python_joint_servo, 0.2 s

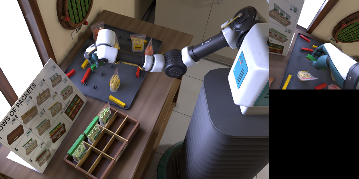R joints 42 1 66 -18 -86 39, 612 -292 984, -11 10 -99, 73 -67 -15, 8, tips 17 37 125, 22 61 124, 4 59 122, -10 40 66, -21 39 59. Torso joints 441. Base. Camera 443 610 2044, -1 -58 -82, -100 1 0
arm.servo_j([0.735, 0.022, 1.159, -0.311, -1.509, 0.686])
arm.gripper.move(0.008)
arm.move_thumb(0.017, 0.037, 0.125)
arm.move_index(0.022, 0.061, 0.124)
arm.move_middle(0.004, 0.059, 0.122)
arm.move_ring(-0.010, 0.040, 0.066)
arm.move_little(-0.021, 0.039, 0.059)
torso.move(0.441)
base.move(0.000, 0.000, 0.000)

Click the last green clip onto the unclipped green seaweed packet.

arm.servo_j([0.726, 0.016, 1.182, -0.318, -1.520, 0.684])
arm.gripper.move(0.000)
arm.move_thumb(0.017, 0.063, 0.114)
arm.move_index(0.021, 0.049, 0.119)
arm.move_middle(0.005, 0.047, 0.115)
base.move(-0.013, 0.008, 0.045)
